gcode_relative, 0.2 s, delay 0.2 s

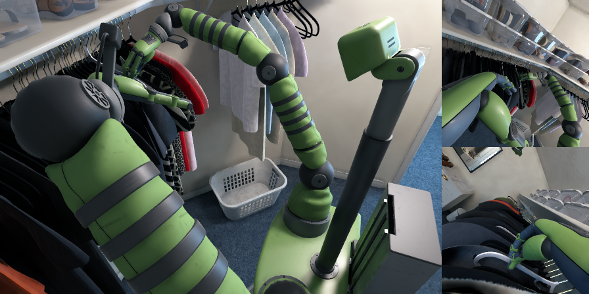R 702 -157 1526, 48 35 -80, -5 93 37, 1, tips 14 31 146, 23 46 143, 6 49 144. L 361 165 1701, -17 -83 -53, -98 19 2, 118, tips 15 27 141, 23 -110 144, 6 -110 144. Camera 77 513 1948, 32 -68 -66, -92 -38 -5

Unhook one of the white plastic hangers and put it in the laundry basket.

T1 G91 G1 X-9.1 Y-0.1 Z-0.1 A0.0 B0.0 C0.0 S0.0
